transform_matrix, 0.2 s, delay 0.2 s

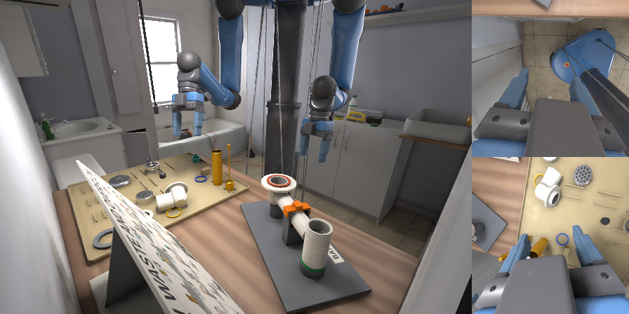R 447 -244 1060, 34 6 -94, -13 -99 -11, 72. L 308 155 970, 11 -3 -99, -64 -77 -5, 70. Base. Camera 1064 120 1268, -88 -28 -39, -30 95 -1
right matrix: 0.930 -0.127 0.345 0.447 -0.157 -0.986 0.062 -0.244 0.332 -0.112 -0.937 1.060; gripper: 0.072
left matrix: 0.760 -0.640 0.115 0.308 -0.641 -0.767 -0.028 0.155 0.106 -0.052 -0.993 0.970; gripper: 0.070
base: 0.000 0.000 0.000

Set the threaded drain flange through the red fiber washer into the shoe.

right matrix: 0.958 0.129 0.258 0.418 0.152 -0.986 -0.073 -0.349 0.245 0.109 -0.963 1.023
left matrix: 0.760 -0.640 0.115 0.308 -0.641 -0.767 -0.027 0.155 0.106 -0.053 -0.993 0.970
